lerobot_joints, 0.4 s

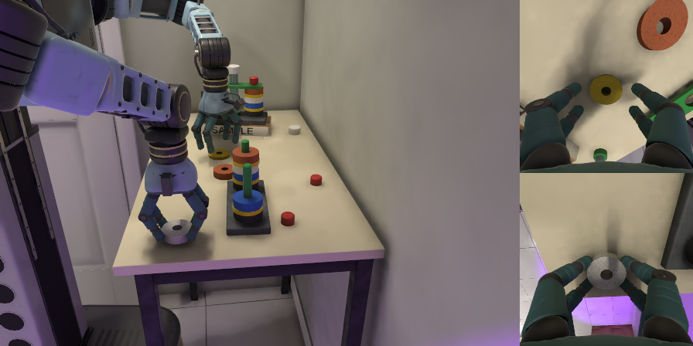R joints 96 59 -126 134 -110 66 -105, 318 -197 24, 0 0 -100, 100 6 0, 37, tips 19 -26 131, 19 27 132, -19 26 131, -19 -27 131. L joints 81 55 -104 126 -107 76 -57, 356 171 40, 0 0 -100, -66 -75 0, 67, tips 18 42 131, 19 -42 131, -19 -42 131, -19 42 131. Torso joints 688. Base. Camera 467 -795 424, -1 90 -44, 100 1 0
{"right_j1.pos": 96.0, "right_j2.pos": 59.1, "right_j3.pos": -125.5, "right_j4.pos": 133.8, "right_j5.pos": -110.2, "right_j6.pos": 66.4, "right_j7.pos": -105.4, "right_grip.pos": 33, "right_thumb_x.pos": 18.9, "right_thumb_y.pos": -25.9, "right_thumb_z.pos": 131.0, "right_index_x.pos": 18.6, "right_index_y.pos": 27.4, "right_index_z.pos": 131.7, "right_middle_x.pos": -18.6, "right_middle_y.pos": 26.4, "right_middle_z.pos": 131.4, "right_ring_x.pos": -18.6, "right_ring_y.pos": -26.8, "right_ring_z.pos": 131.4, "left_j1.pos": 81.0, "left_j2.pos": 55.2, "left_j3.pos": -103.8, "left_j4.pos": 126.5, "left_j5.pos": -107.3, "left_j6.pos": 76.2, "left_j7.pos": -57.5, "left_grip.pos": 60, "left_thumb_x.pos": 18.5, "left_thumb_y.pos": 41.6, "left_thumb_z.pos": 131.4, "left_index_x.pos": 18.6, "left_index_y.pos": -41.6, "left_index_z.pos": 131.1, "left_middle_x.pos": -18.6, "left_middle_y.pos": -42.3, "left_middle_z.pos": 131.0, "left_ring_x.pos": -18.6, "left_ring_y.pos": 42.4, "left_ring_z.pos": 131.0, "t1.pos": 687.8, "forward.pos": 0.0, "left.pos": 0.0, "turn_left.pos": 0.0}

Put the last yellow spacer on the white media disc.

{"right_j1.pos": 106.6, "right_j2.pos": 63.0, "right_j3.pos": -117.3, "right_j4.pos": 138.2, "right_j5.pos": -94.6, "right_j6.pos": 76.3, "right_j7.pos": -109.5, "right_grip.pos": 18, "right_thumb_x.pos": 18.9, "right_thumb_y.pos": -16.8, "right_thumb_z.pos": 129.1, "right_index_x.pos": 18.6, "right_index_y.pos": 12.4, "right_index_z.pos": 127.5, "right_middle_x.pos": -18.6, "right_middle_y.pos": 12.7, "right_middle_z.pos": 127.5, "right_ring_x.pos": -18.6, "right_ring_y.pos": -12.3, "right_ring_z.pos": 127.5, "left_j1.pos": 80.8, "left_j2.pos": 55.1, "left_j3.pos": -104.0, "left_j4.pos": 126.2, "left_j5.pos": -107.6, "left_j6.pos": 76.0, "left_j7.pos": -57.5, "left_grip.pos": 60, "left_thumb_x.pos": 18.5, "left_thumb_y.pos": 41.5, "left_thumb_z.pos": 131.2, "left_index_x.pos": 18.6, "left_index_y.pos": -41.9, "left_index_z.pos": 130.7, "left_middle_x.pos": -18.6, "left_middle_y.pos": -42.1, "left_middle_z.pos": 131.0, "left_ring_x.pos": -18.6, "left_ring_y.pos": 42.7, "left_ring_z.pos": 131.3, "t1.pos": 690.3, "forward.pos": 0.0, "left.pos": 0.0, "turn_left.pos": 0.0}
